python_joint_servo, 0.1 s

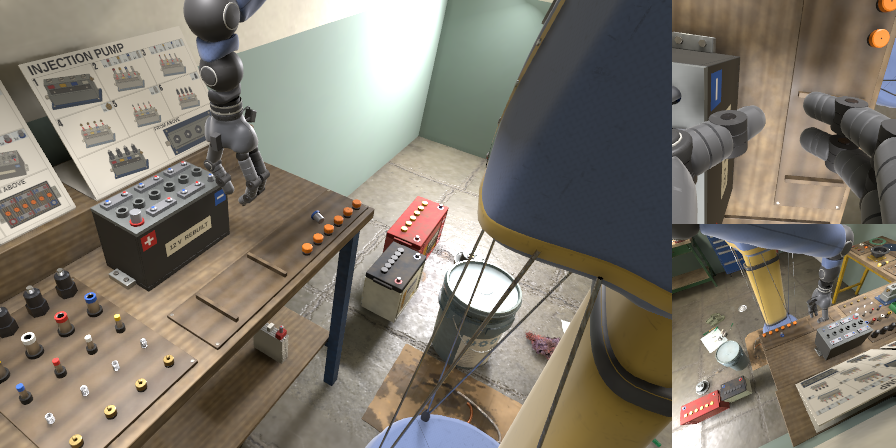R joints 92 17 -114 105 -71 -2 0, 660 6 996, -4 -7 -100, -100 6 4, 28, tips 0 -26 177, 15 24 178, -15 24 178. Torso joints 915. Base. Camera 167 704 1565, 28 -74 -61, -91 -41 9
arm.servo_j([1.608, 0.304, -1.987, 1.838, -1.232, -0.041, 0.008])
arm.gripper.move(0.028)
arm.move_thumb(0.000, -0.026, 0.177)
arm.move_index(0.015, 0.024, 0.178)
arm.move_middle(-0.015, 0.024, 0.178)
torso.move(0.915)
base.move(0.000, 0.000, 0.000)

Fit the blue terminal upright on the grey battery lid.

arm.servo_j([1.557, 0.376, -1.974, 1.880, -1.248, -0.078, 0.303])
